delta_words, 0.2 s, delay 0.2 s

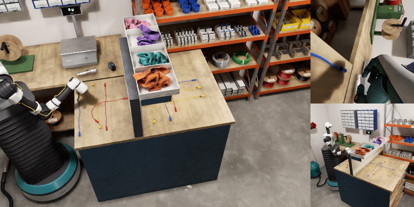R -649 1620 1711, 18 63 75, -96 -5 27, 8, tips 17 30 107, 18 63 108, 6 43 74, -10 41 66, -22 39 60. Base. Camera 1691, -2 73 68, 100 3 0

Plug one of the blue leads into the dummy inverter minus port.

R left 24 down 30 away 14 tipnear 3 ccw 10 tipleft 2 open 1t500500500i500500500r500500500l500500500 B500500500
